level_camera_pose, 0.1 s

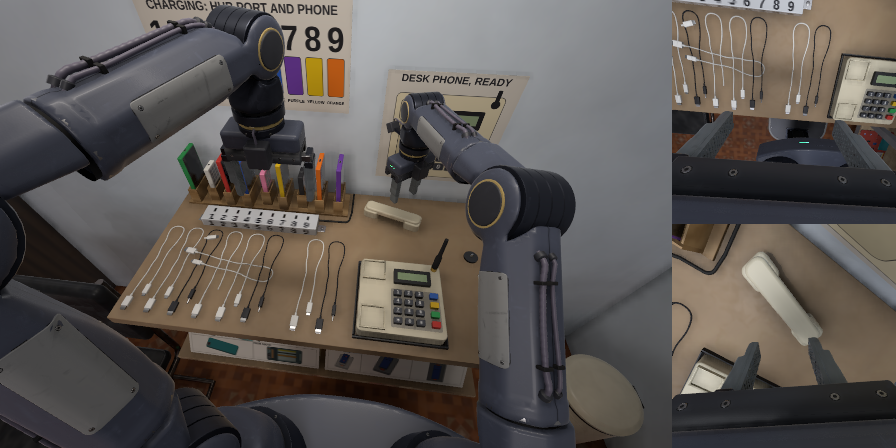R 174 524 566, 0 100 0, 85 0 52, 53. L -104 345 381, 0 100 0, 99 0 -12, 110. Base. Camera 1512, 0 75 66, 100 0 0
R543631392500600500585500552053 L474586345500600500599500488110 B500500500

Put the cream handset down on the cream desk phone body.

R542634395500600500558500581053
